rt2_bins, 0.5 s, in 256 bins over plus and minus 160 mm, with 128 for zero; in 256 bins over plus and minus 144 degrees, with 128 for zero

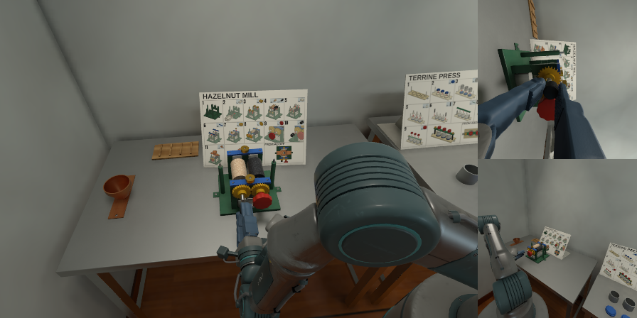R 397 452 130, 100 -2 1, -1 -34 94, 23. Base. Camera -32 505 713, 74 -6 -67, -10 -99 -2

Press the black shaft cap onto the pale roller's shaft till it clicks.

0 136 128 123 128 128 128 255 128 128 128
